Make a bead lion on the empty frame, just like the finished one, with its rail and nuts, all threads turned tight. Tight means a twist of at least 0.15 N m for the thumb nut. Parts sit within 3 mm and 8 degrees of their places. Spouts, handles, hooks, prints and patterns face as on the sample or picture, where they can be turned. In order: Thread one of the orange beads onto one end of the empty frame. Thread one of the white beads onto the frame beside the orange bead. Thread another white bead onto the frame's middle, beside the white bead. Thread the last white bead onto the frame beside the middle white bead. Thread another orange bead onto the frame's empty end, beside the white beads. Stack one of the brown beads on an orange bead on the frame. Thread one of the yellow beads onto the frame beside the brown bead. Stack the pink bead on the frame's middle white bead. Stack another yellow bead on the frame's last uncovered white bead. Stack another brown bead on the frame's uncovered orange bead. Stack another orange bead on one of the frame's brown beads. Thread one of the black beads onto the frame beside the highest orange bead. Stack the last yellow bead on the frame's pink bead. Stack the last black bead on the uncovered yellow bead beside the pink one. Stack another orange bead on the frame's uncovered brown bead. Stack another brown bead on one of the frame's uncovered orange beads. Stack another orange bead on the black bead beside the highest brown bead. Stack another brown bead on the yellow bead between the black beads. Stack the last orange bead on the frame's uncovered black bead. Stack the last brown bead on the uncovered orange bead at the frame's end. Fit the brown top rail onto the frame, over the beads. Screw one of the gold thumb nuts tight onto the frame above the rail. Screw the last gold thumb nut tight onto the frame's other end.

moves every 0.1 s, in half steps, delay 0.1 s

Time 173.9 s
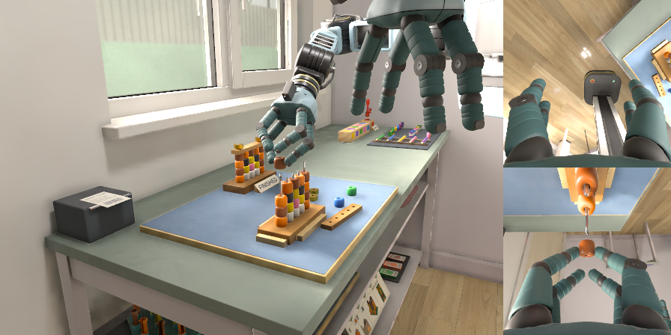C515 R514540420462569439585500447017t519484631i519517631m481510628r481489628e563484523 L543512347500600500476500597112t519566631i519434631m481434631r481566631e603468301

R500528500504500499500
R500532500509500494500
R500538498518500489500
R499540496523500486500e464488462
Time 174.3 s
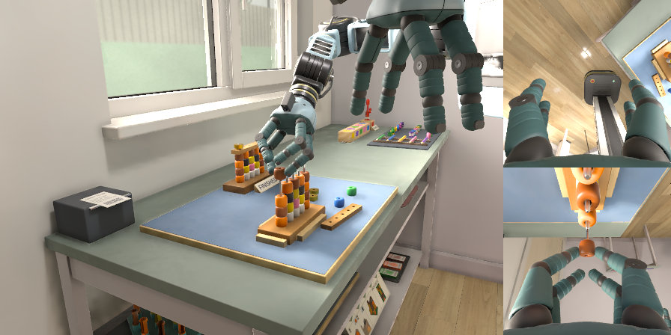C515 R514545420463572441585500447017t519484631i519517631m481510628r481489628e562485521 L543512347500600500476500597112t519566631i519434631m481434631r481566631e603468301

R499538494523500486500t500504499i500493498e463486458
R499530496519500487500t500501500i500498499e471488466
R501522498t500499500i500501500m500501500r500499500e479492472
R502512500507500496500t500497500i500503500m500503500r500497500e488496486
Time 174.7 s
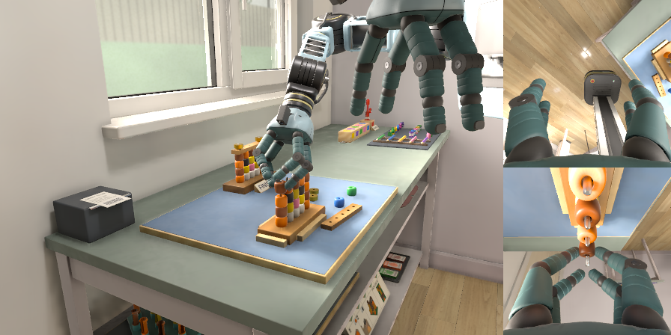C515 R514552419470582451585500448019t519483631i519518631m481510628r481489628e555483514 L543512347500600500476500597112t519566631i519434631m481434631r481566631e603468301

R502506500t500495500i500505500m500506501r500494501
Rt500492500i500508500m500512502r500490502
Rt500494500i500505500m500511502r500490502
Rt500497500m500509502r500492502
